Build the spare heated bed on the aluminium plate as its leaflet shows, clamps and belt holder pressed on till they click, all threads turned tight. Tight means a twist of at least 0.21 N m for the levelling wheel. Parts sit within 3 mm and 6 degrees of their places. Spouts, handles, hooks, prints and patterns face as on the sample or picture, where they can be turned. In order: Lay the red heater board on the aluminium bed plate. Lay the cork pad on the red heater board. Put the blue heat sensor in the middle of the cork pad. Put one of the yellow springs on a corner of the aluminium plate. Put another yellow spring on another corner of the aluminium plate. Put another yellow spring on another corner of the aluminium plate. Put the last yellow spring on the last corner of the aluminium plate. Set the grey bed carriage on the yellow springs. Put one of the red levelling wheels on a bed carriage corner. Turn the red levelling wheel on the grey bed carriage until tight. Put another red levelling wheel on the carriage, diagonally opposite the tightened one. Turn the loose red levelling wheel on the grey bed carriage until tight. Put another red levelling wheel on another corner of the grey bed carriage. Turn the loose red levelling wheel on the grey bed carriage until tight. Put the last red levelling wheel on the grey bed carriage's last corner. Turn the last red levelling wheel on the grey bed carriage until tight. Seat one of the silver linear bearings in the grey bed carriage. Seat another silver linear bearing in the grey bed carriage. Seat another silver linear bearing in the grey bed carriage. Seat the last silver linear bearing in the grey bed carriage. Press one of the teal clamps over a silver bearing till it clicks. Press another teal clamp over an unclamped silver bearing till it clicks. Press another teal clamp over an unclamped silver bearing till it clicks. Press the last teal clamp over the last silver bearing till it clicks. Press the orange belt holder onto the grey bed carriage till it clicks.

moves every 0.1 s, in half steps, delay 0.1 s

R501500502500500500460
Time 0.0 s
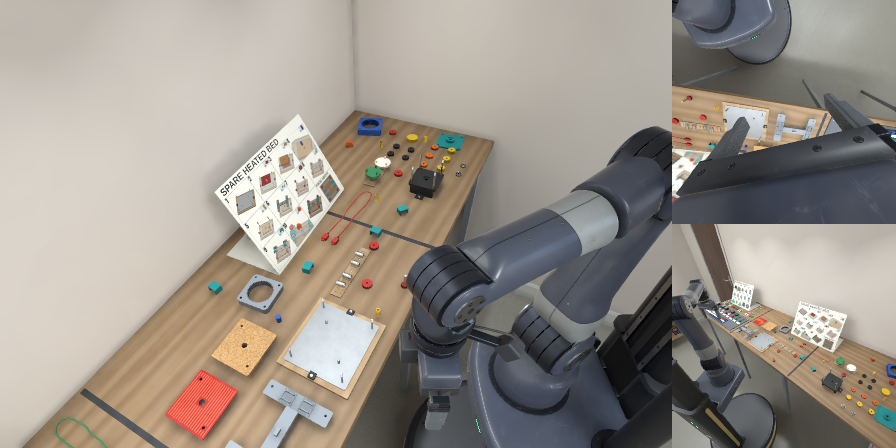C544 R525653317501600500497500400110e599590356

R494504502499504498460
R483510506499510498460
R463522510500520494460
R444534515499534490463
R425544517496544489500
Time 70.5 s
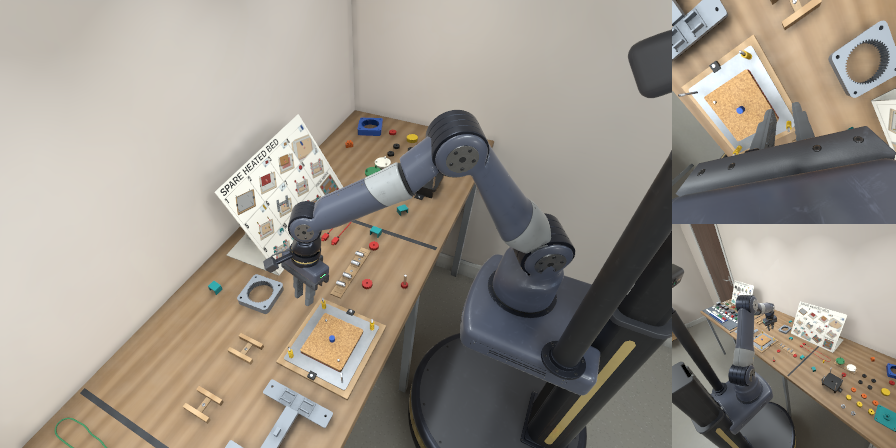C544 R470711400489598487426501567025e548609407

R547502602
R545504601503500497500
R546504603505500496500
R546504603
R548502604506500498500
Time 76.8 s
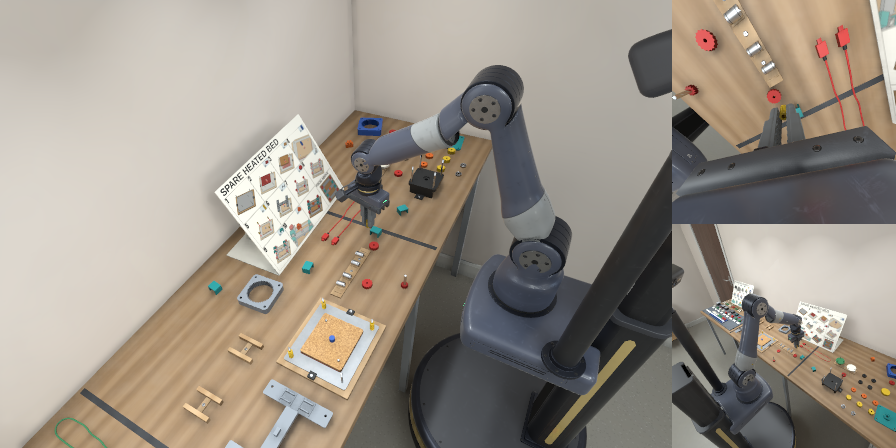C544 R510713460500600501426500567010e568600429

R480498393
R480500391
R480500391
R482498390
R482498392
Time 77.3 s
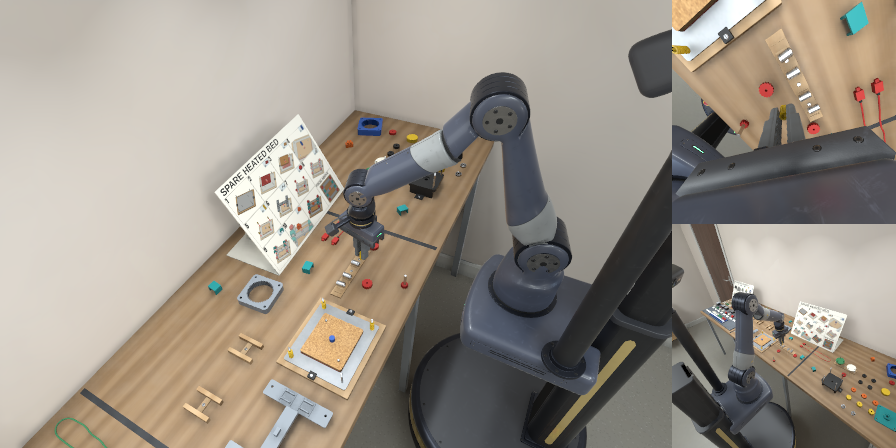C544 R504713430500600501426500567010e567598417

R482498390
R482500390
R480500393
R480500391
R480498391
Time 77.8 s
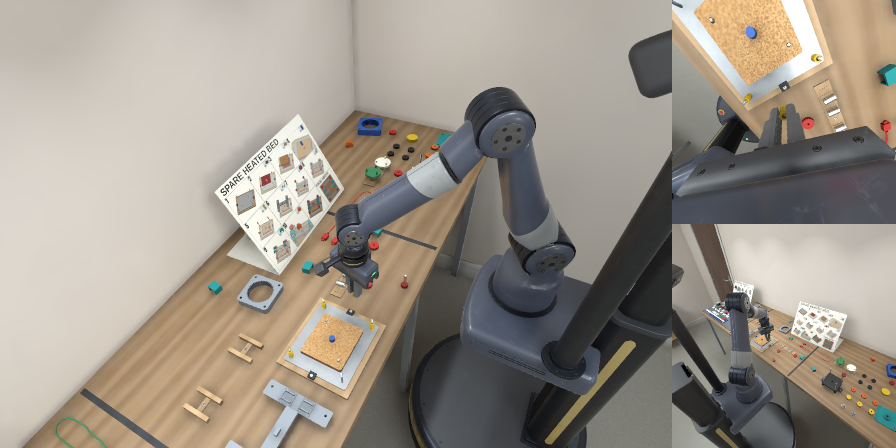C544 R499713400500600501426499567010e564599405

R482498392
R481500394
R481502394
R483506400
R486510408498500501500
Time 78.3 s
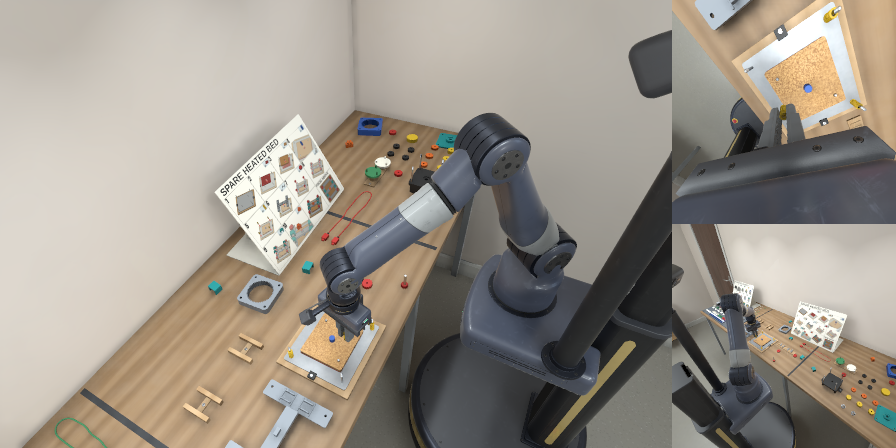C544 R493713370500600501426499567010e558604392

R489516436
R494520464
R499514485
R501504497498500501500
hold
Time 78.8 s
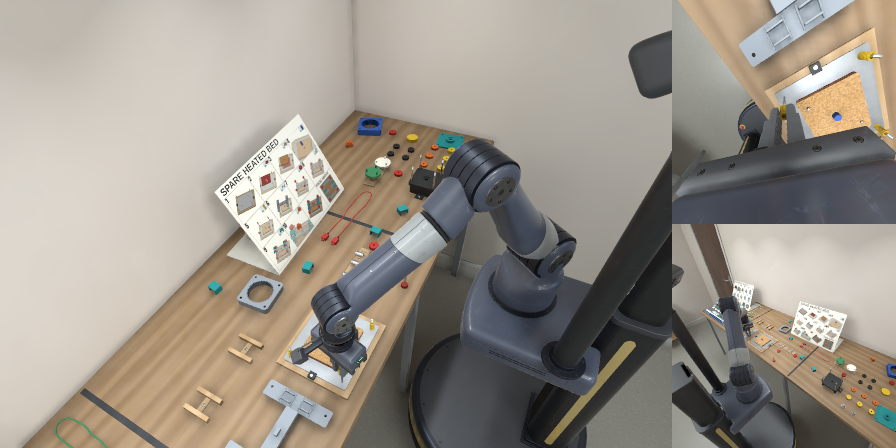C544 R490717355500600501426500567010e553610384

hold
hold
hold
R501498504
hold
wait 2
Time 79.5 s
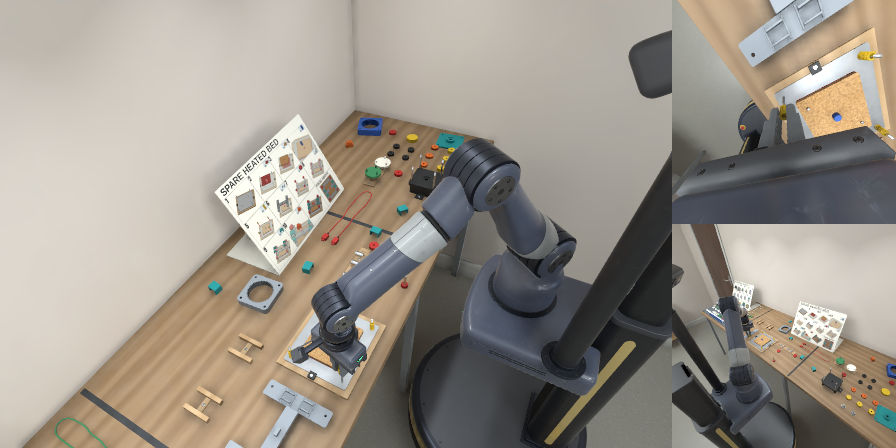C544 R490717355500600500426500567010e553610384

R503502501
R503504503499500498500
R503506503
R503508501
R502514499
R502518499
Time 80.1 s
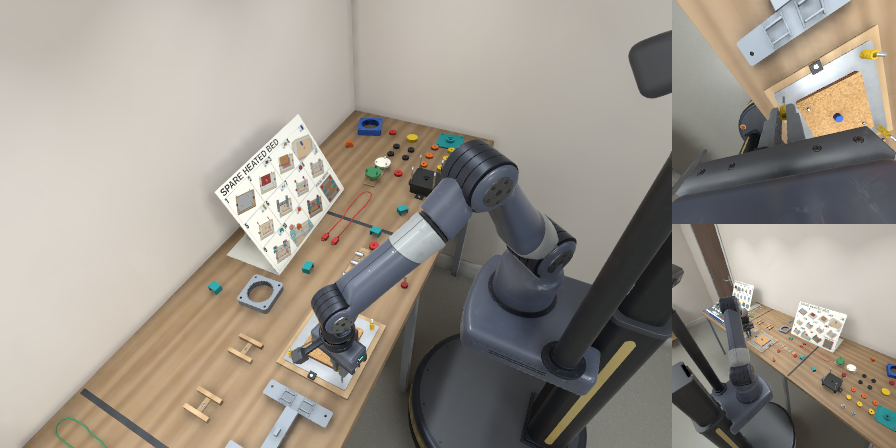C544 R491719355501600500426501567010e552610384

R501524502
R501528502
R501530502
R503526501
R503518501
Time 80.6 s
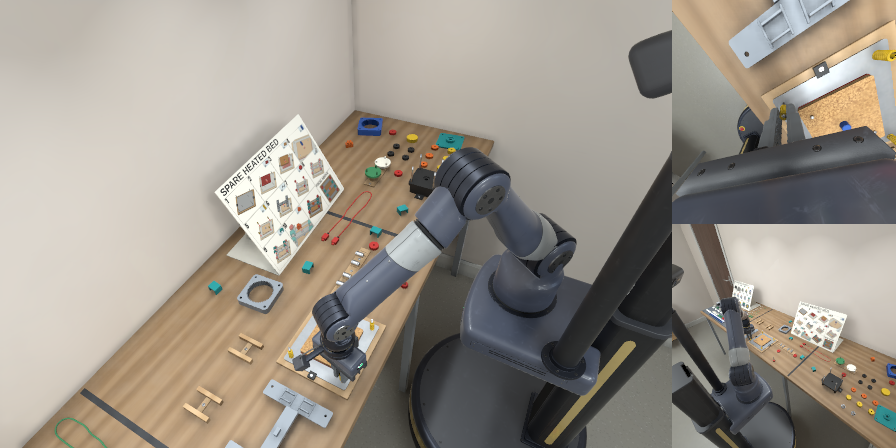C544 R491726355501600500426501567010e549613383

R503510501
R501504502
hold
hold
R503500501500500500511
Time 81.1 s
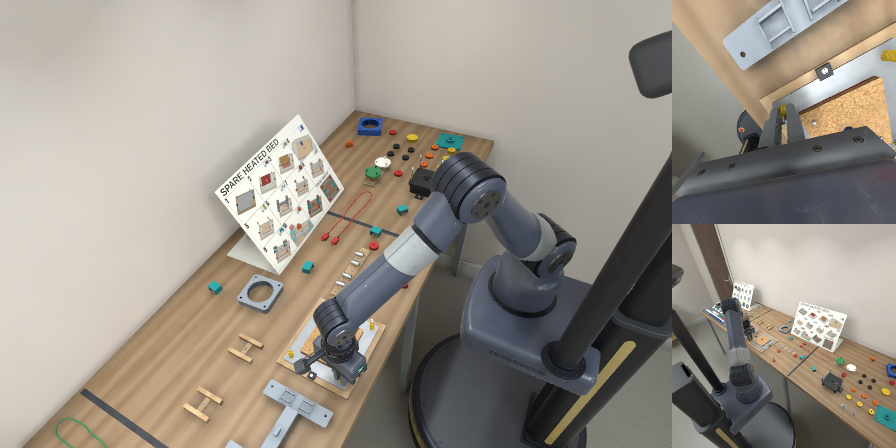C544 R491729355501600500426501567010e548614382

hold
hold
hold
R500496500
R500484500
R500468500
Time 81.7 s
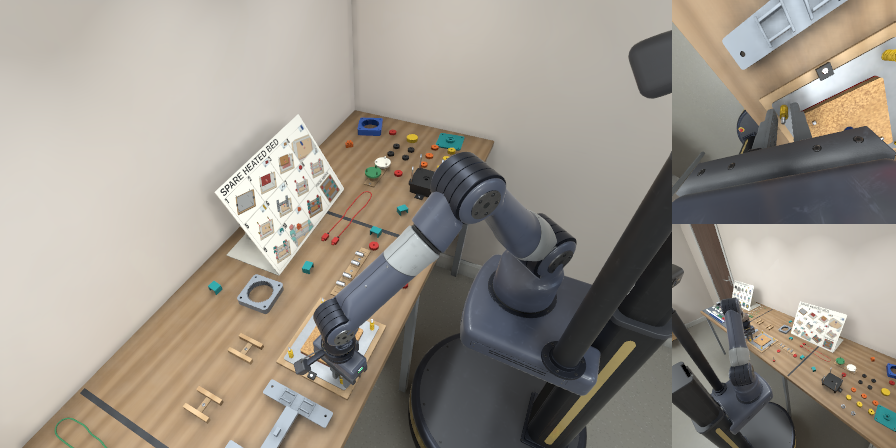C544 R491729355501600500426501567021e548614382

R497454499
R491448492500498500525
R469454472500494500500
R446470453500488500500
R429484442501486502500
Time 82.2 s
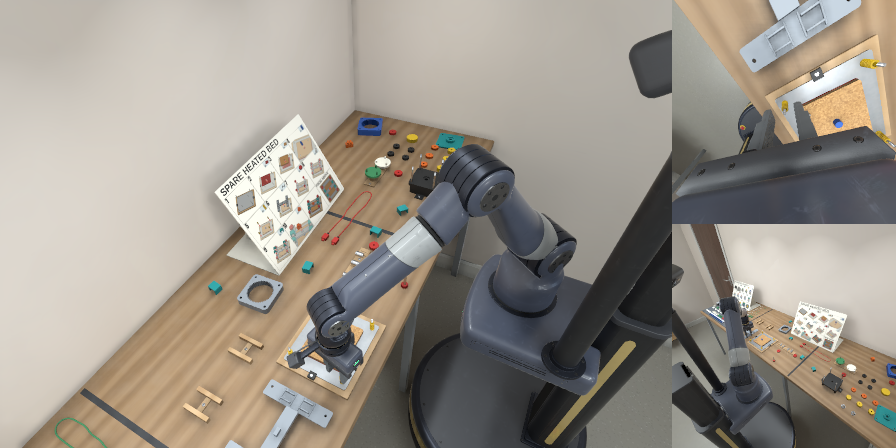C544 R487718352501600500424501565035e550612383

R424492439501484502500
R426498438500484500500
R426504438500486500500
R430512444499486503500
R441516450499488503500
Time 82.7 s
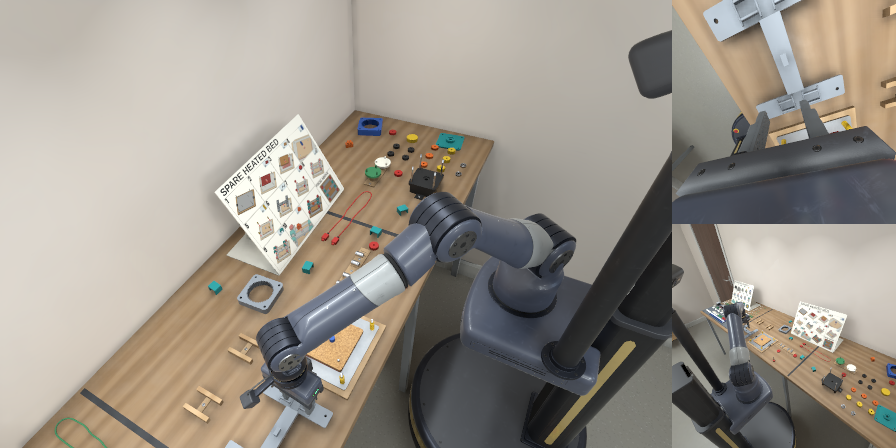C544 R467717336501600501416501554046e537631373

R462520469499492503500
R482522483
R494512494
hold
hold
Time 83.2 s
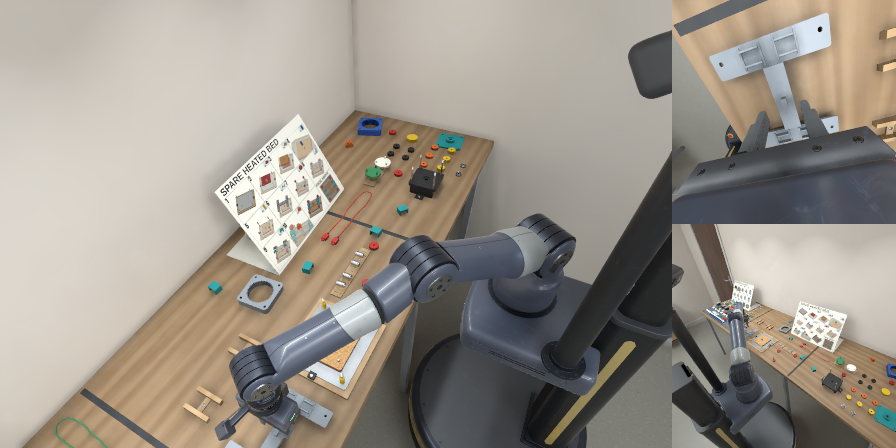C544 R457722328500600500412500548046e530648368

hold
R501510502
R498524501
R498536501
R500538500
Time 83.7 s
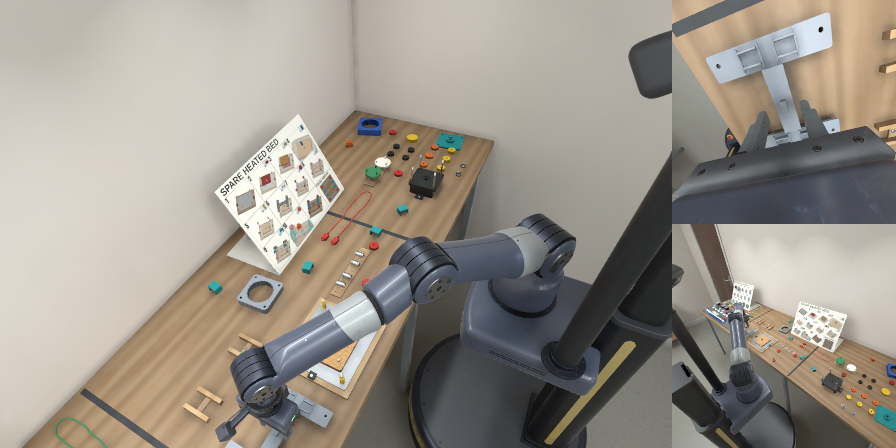C544 R457725328500600500413500548046e530649367

R501532502
R503518501
R503508501
R503502501
hold
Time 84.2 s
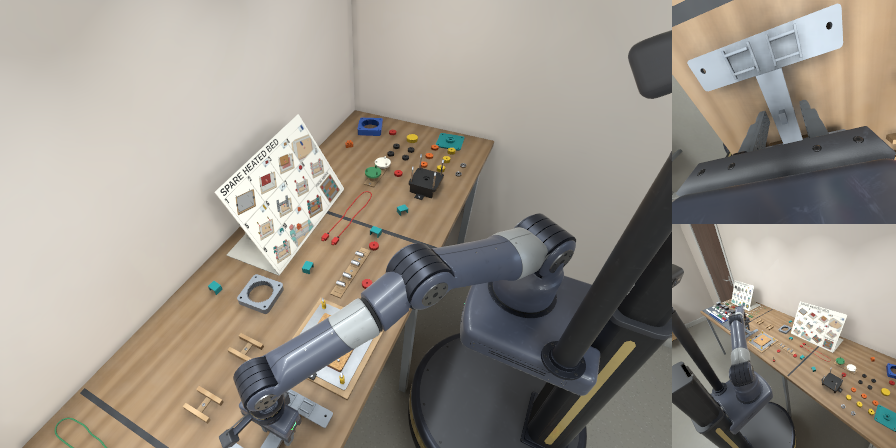C544 R456732328500600500413500548046e529652367

R503498501500500500460
R503498501500500500460
R503498501500500500460
R503498501500500500466
hold
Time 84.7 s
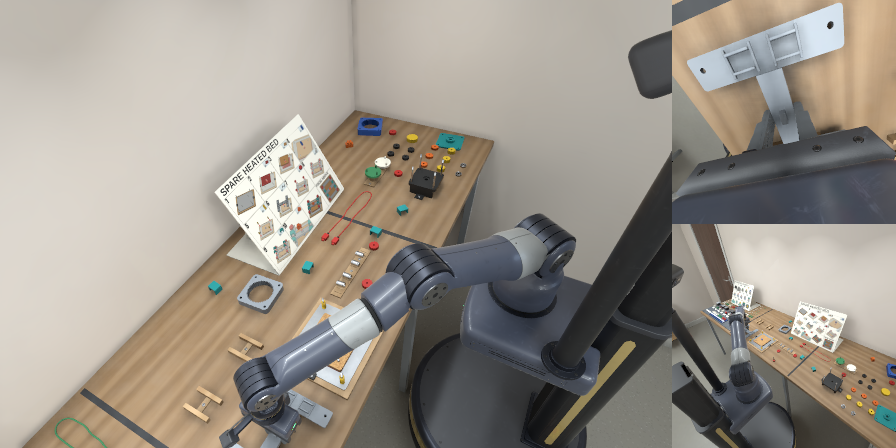C544 R456732328500600500413500548030e529652367

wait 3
R503484501
R503466503
R509442514
R517428532
R530436557
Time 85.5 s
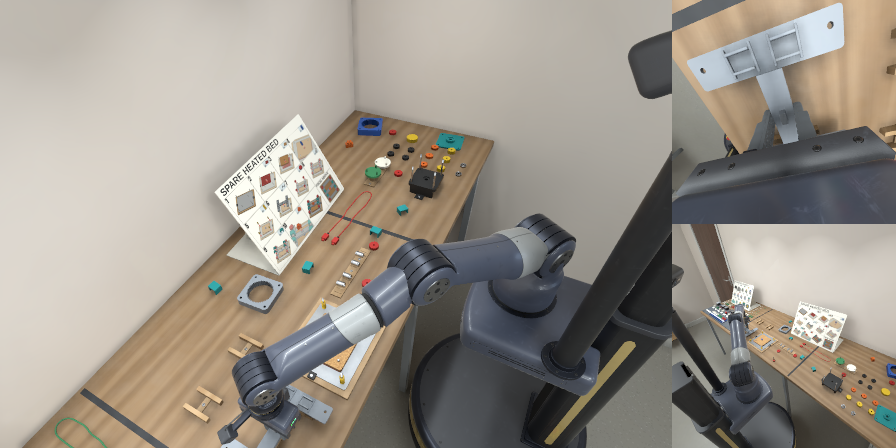C544 R457726329500600500413500548029e530648368

R541458577
R547476590
R550490591
R551496593
R550498591
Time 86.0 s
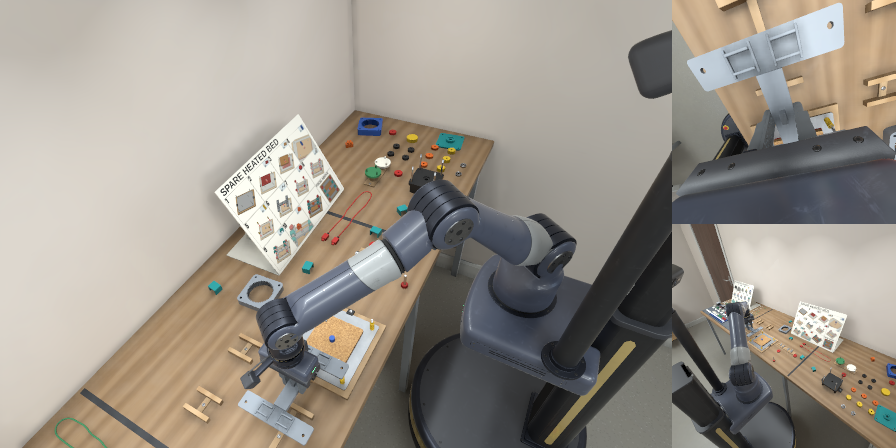C544 R468716349500600500413500549029e540624380

R551500593
R548502591
R546506586
R540510575
R528516552
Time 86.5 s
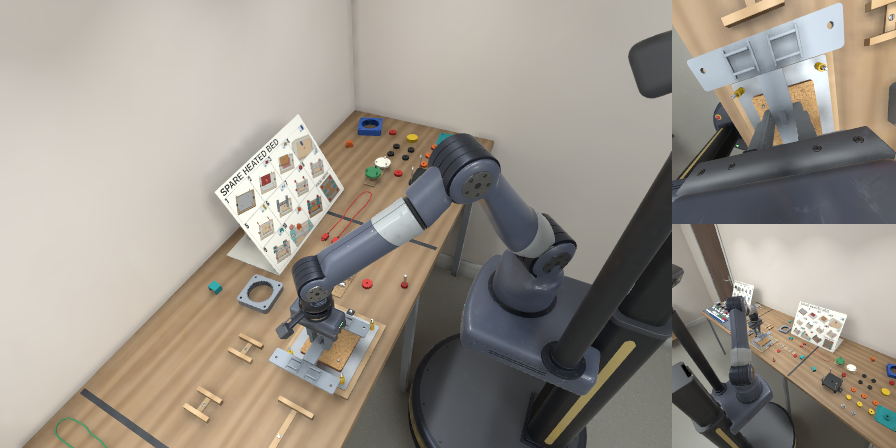C544 R481717373500600500413500549029e549611393

R517518530
R509512514
hold
hold
hold
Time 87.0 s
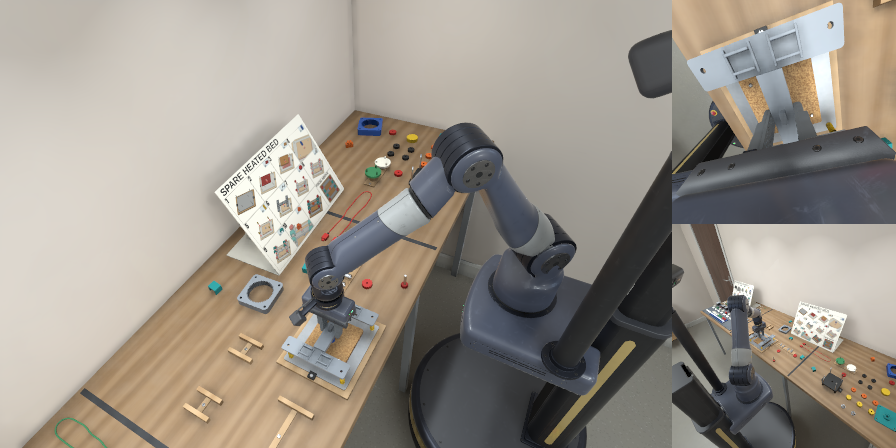C544 R485720381500600500413500548029e550609396

R500500500
R502502499
R502506499
R502508499
R503508501
R503510501
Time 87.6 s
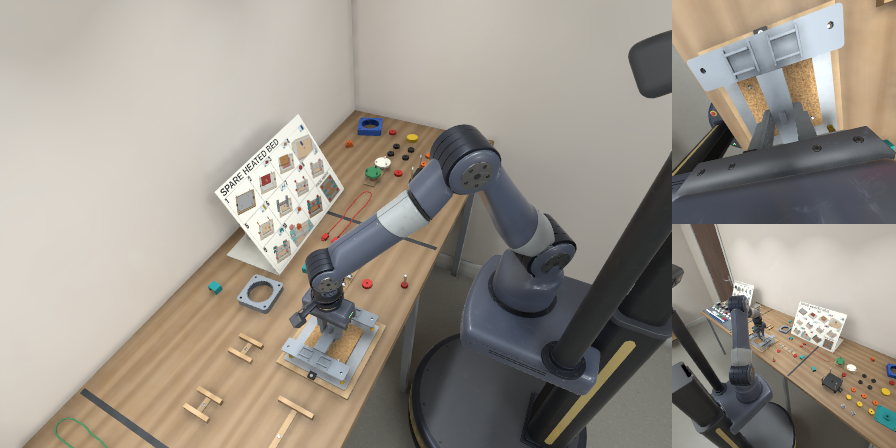C544 R485722381500600500413500549029e549610396

R503512501
R501512502
R501508502
R500506500
hold
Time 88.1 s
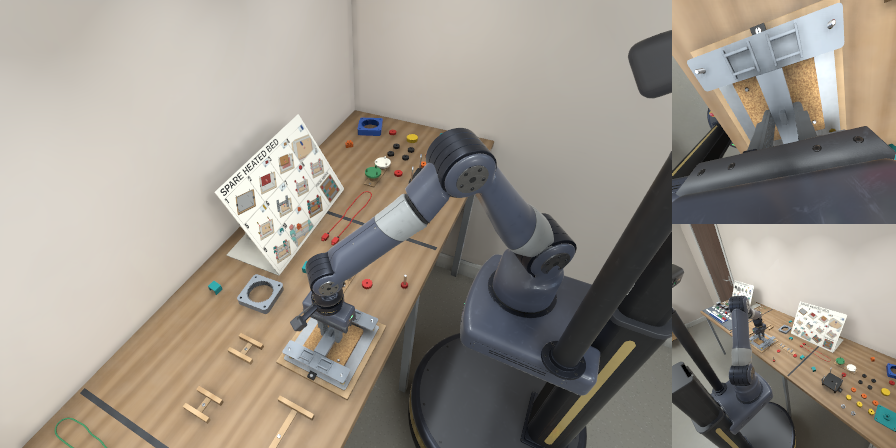C544 R485725381500600500413500548029e547611395

hold
R503498501
hold
R503498501500500500510
hold
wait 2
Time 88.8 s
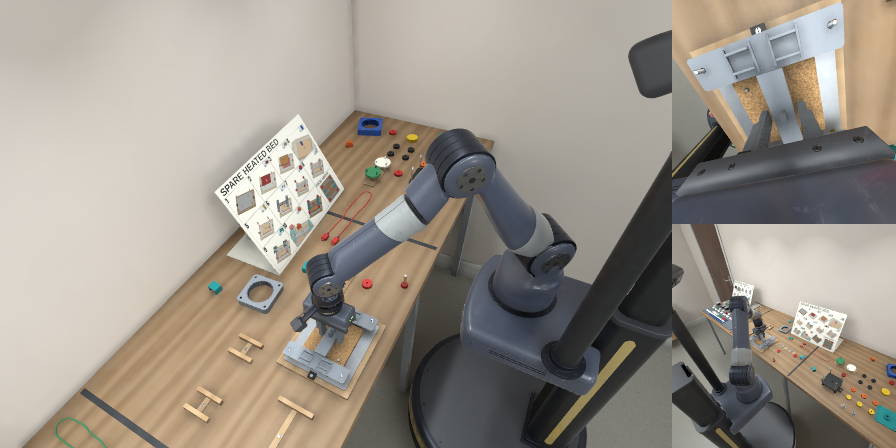C544 R485726381500600500413500548039e547611395

R503496501
R503482501
R503462501
R501432502
R503408501
R503392501
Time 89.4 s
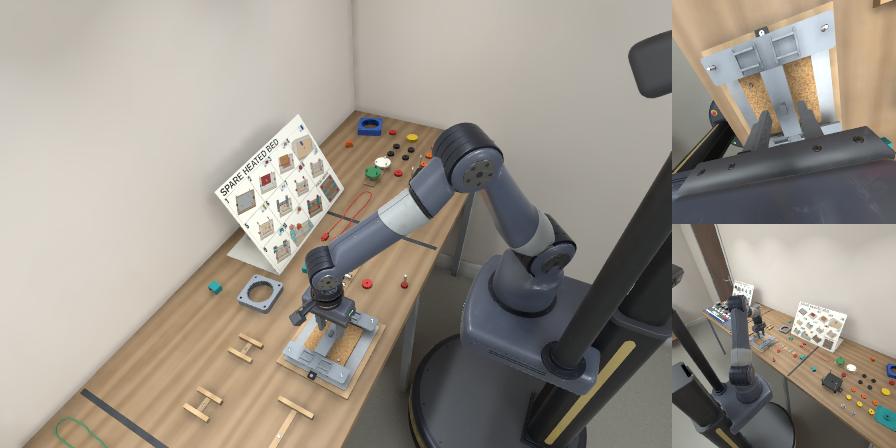C544 R485718381500600500413500548039e551608396

R503392501
R503402501
R505416509500502500504
R513438533502508499500
R521458562504514499500
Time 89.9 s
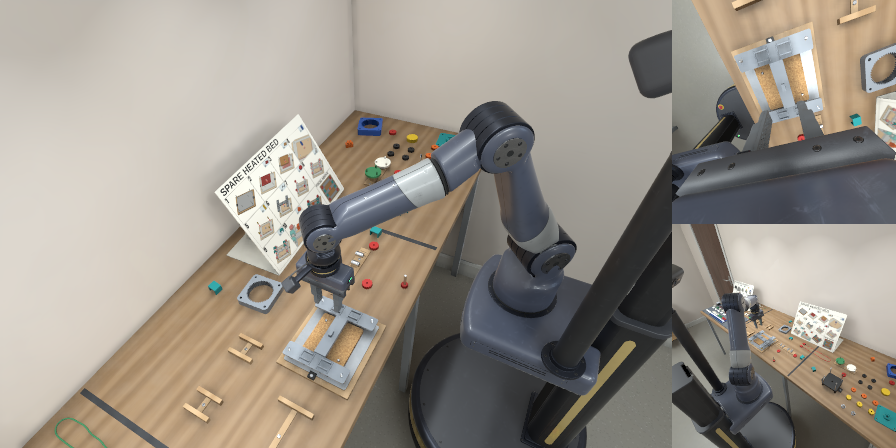C544 R485691381500600500413500549041e562601399

R530476587503518497500
R534488600503522497500
R535496604503522497500
R536498606503522497500
R537500608505524496500
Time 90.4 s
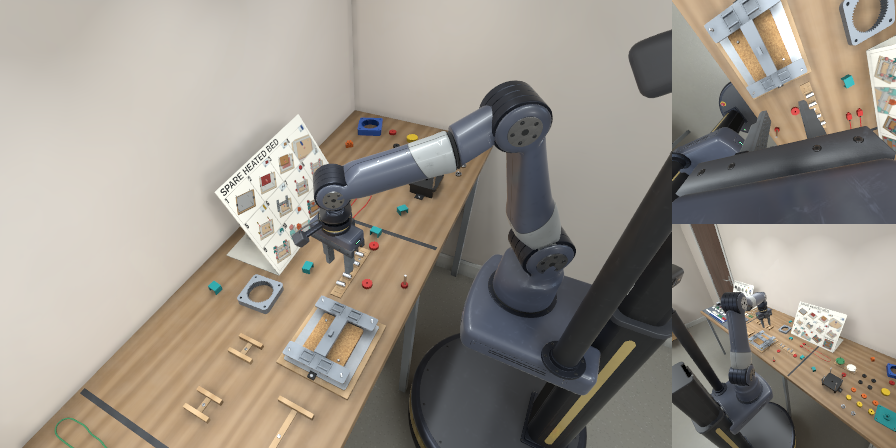C544 R492685404502600502423500563043e570596407

R536500606505524496500
R535498604505524496500
R538498605503524497500
R537500603503522497500
R535500604505522496500
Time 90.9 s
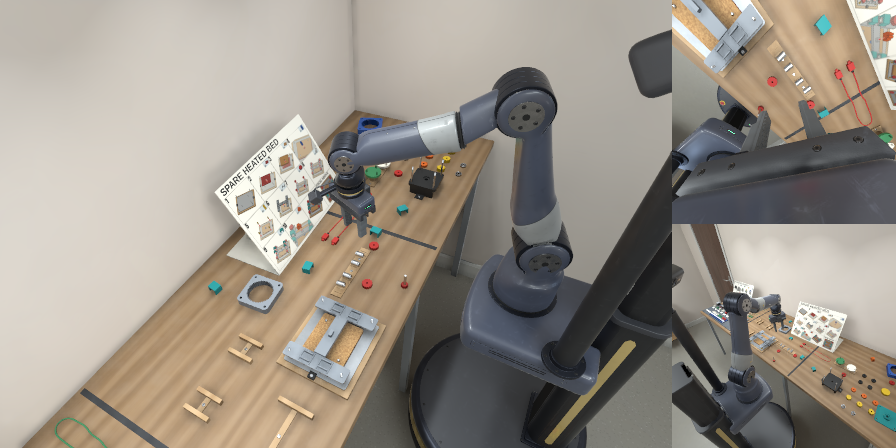C544 R502685433506600504439500579043e576594415

R535498604504522494500
R538498605502524495500
R538500605502524495500
R537500603503522497500
R535498602503522497500
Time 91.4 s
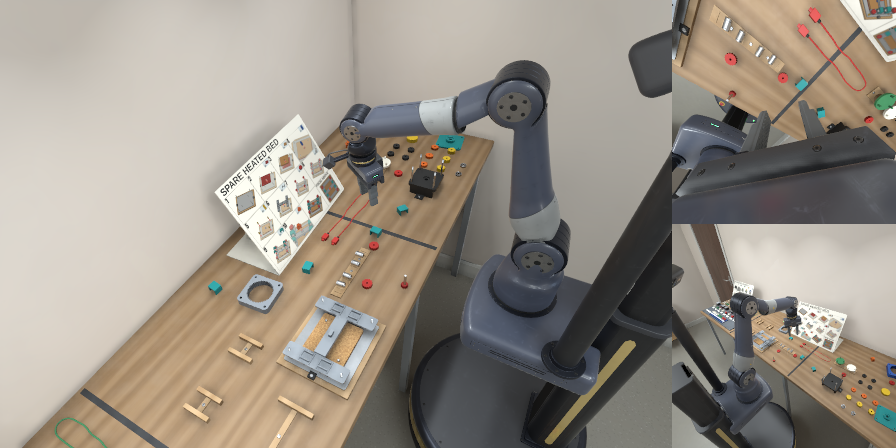C544 R512685461512599505458501591043e576595423

R537498602502524495500
R537500603502524495500
R537500603502522495500
R537498603502522495500
R537498603502524495500
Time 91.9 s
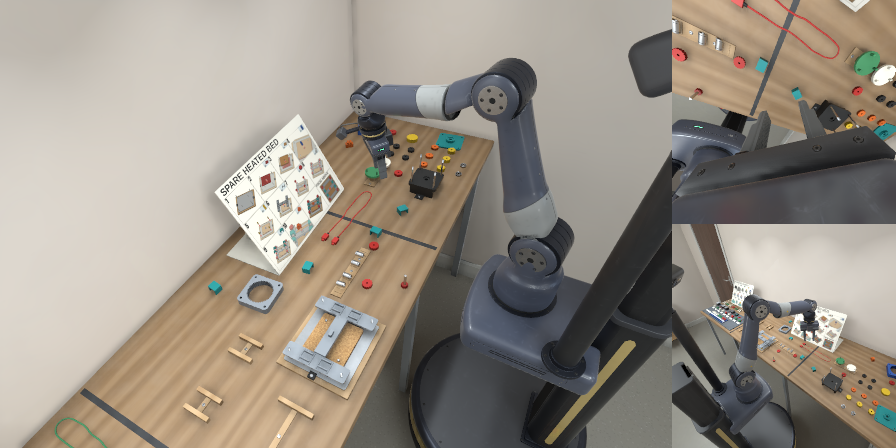C544 R522685489516599503478501598043e573599435

R537500603502524495500
R537500602501524496500
R537498602501522496500
R536498600501522496500
R537502602501524496500
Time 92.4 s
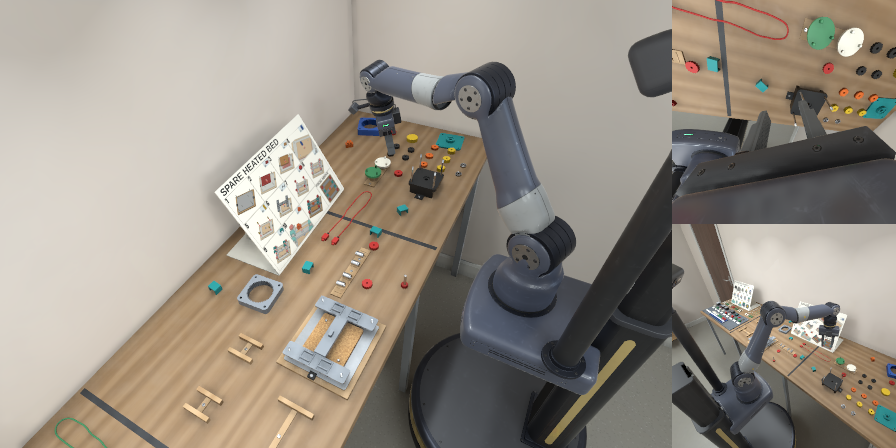C544 R532684517521598499500501600043e570609453

R535506598501522496500
R533514590501520496500
R529522579501518496500
R521540556501512496500
R510554530501508497500
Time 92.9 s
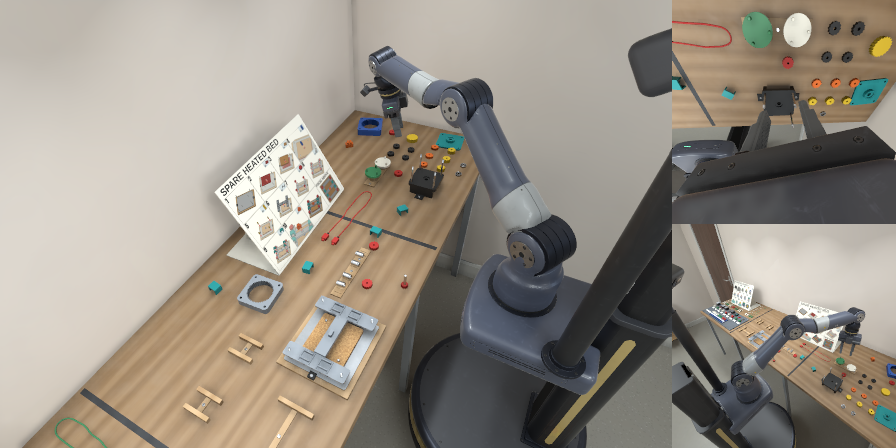C544 R541688543524597494521501598043e568627473

R504566511
R503574501
R502578499
R501580497
R499580498
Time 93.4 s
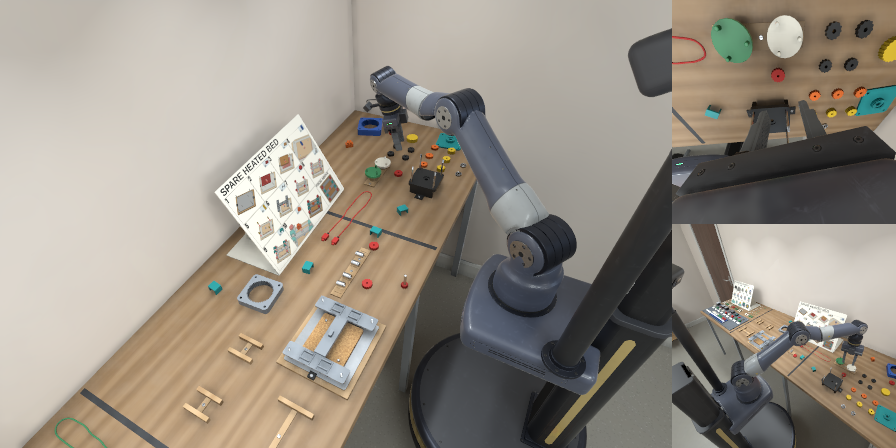C544 R542706547526596493524500597043e567635478

R499576498
R502560499
R502542499
R501520497
R501504497
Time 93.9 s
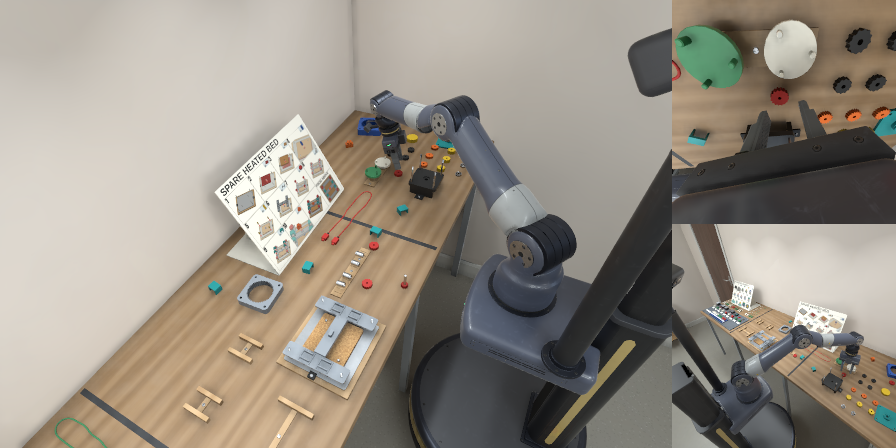C544 R542725547526596493524500597043e565641481

hold
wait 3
R501498496
hold
hold
hold
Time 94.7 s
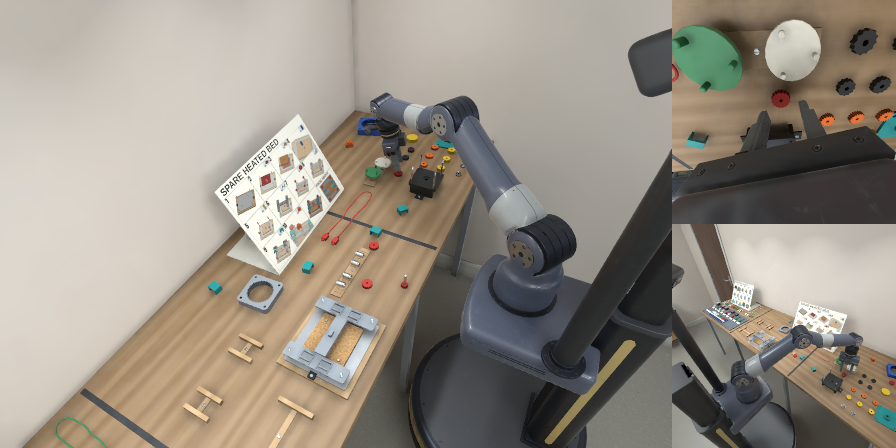C544 R542726547525596493524500597043e565641481

R501500497500510500500
R502504495500520500500
R504510494500530500500
R504516494501536502500
R502524495501526502500
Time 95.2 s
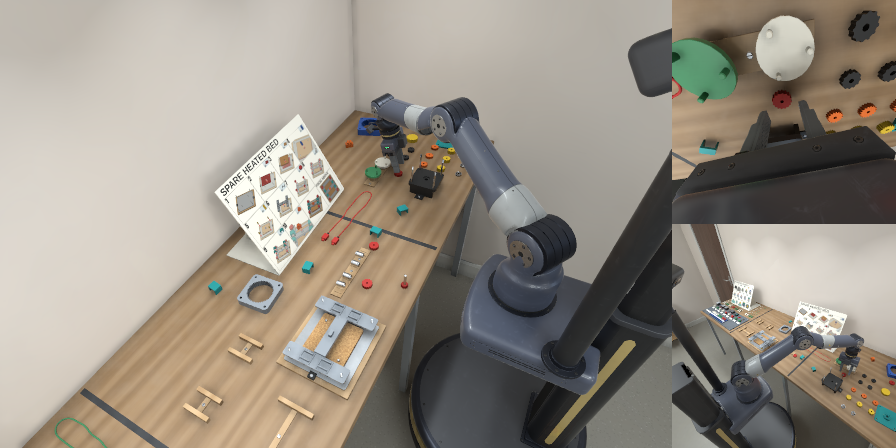C544 R542727546524596489541500591043e566642482

R501530497500510500500
R501526497
R501518497500500500460
R501506497500500500460
R502502499500500500460
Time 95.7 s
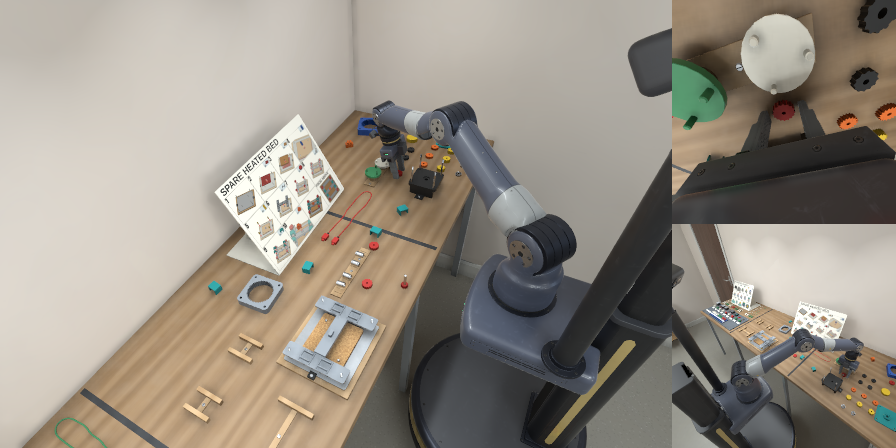C544 R542734546523596487548500588037e566646483

R502498499500500500468
hold
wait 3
R499482498
R499460498
R497432492503498501500
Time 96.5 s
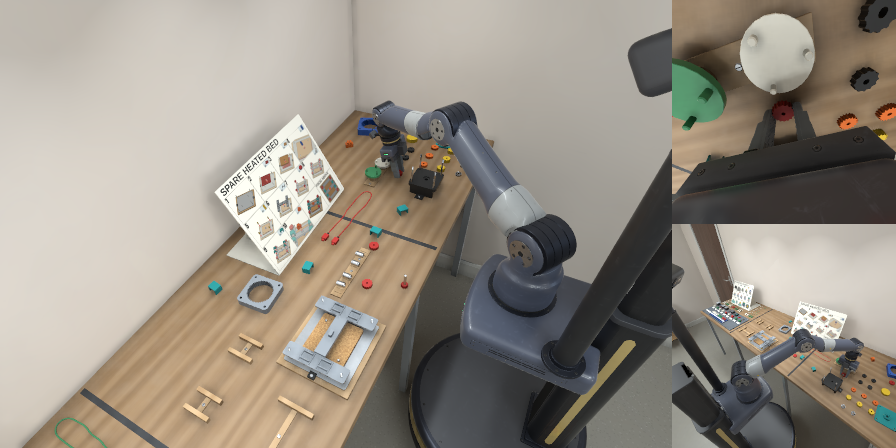C544 R542733546523596487548501588028e566646483

R493416479500496500500
R481424451500490500500
R469446426500486500500
R461468410500482500500
R456484403500480500500
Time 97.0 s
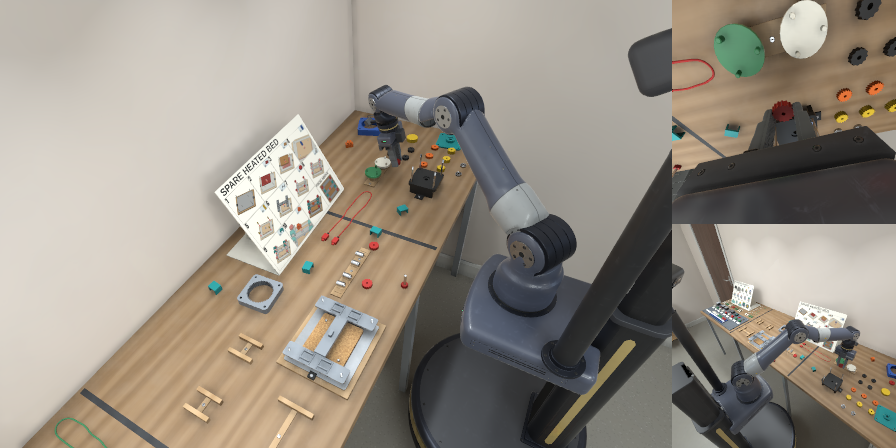C544 R538715536523597489542500591028e566631474

R455494399500478500500
R455498399498478501500
R455498399498478501500
R456498401500480500500
R456498401500480500500
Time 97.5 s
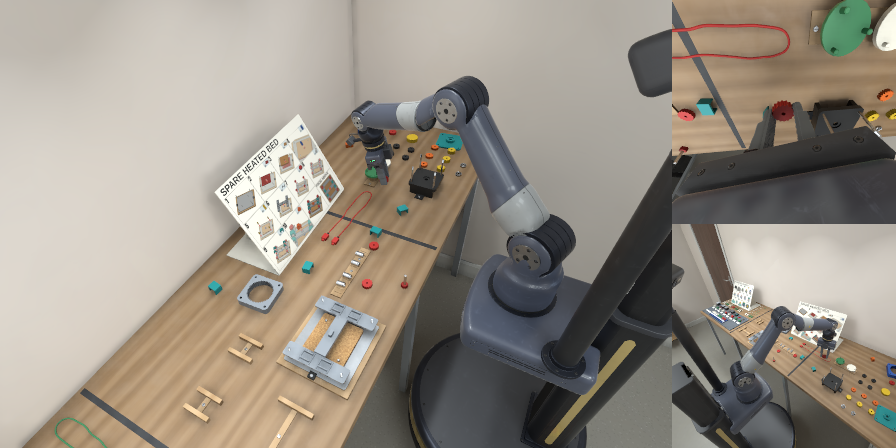C544 R526713510525597494523500597028e561617457

R455500399498478501500
R456498401498480501500
R456498403498480501500
R456498403500478500500
R456498403500478500500
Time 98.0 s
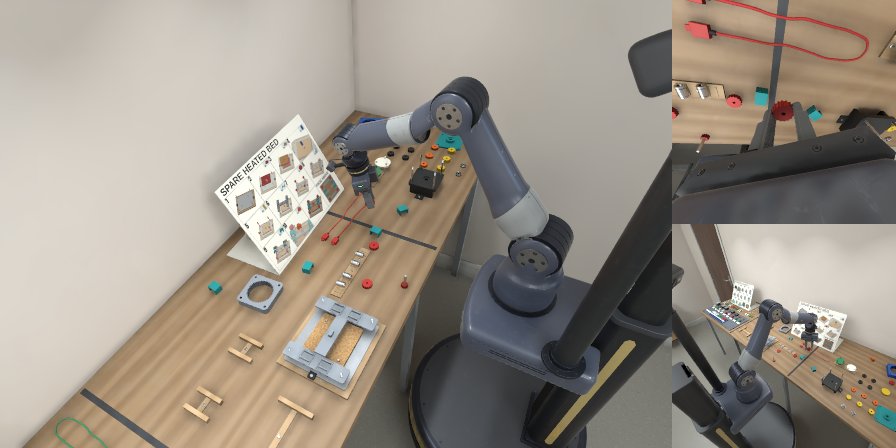C544 R513713483526597499503500600028e556611442

R455498399498480501500
R456500401498480501500
R456500403498478501500
R456498401501478502500
R456498403501480502500
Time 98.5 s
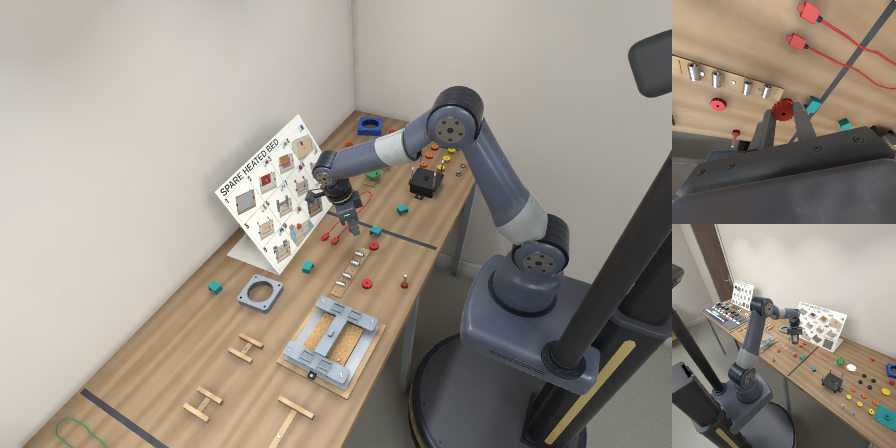C544 R500713456526596504482500598028e551610429

R456498401498480501500
R456500401498480501500
R456500401498478501500
R456498401500478500500
R456498401500480500500
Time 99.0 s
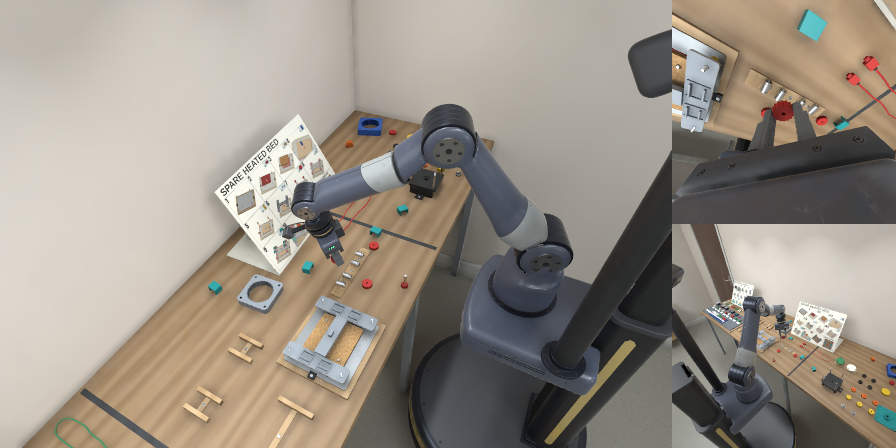C544 R488713429524597510463500593028e545612415

R456498403498480501500
R456498403498478501500
R456498401498478501500
R456498403500480500500
R456500403500480500500
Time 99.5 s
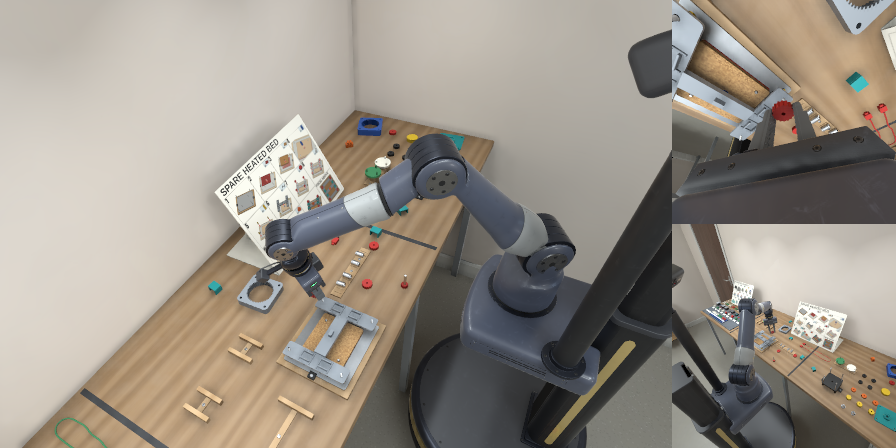C544 R475713402522597514445500583028e538619401

R457502405498478501500
R459508410499480503500
R464512419501482502500
R476518443500488500500
R487522468498494501500
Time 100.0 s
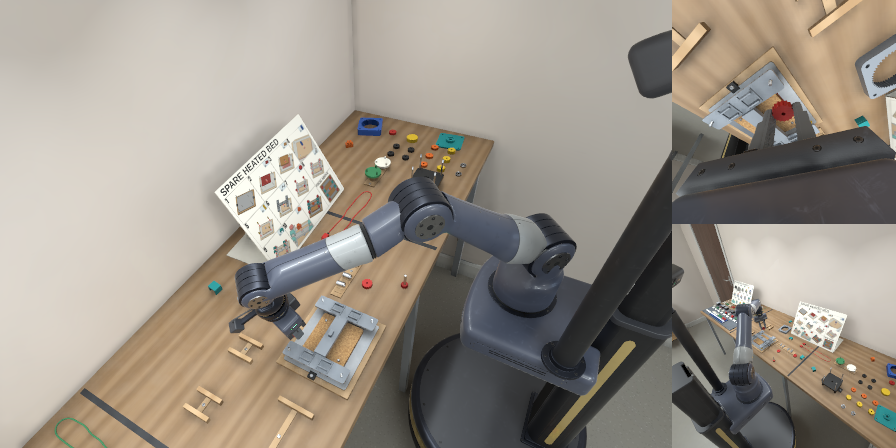C544 R463715377519596519430500572028e530633388

R496514489
hold
hold
hold
hold
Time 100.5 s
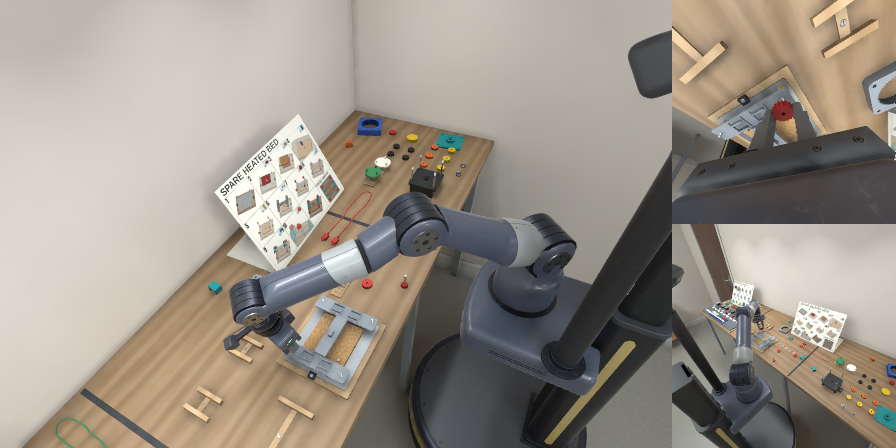C544 R461718372518597518428500570028e528637385

hold
R501498504
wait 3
R503504501
R503510501501500497500
R502510499
